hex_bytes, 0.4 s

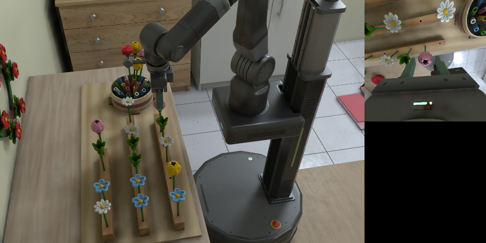R -74 831 967, 0 100 0, -9 0 100, 51. Base. Camera 1030, 0 69 72, 100 0 0

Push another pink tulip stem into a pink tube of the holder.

80C7F78A9800800800886800800800
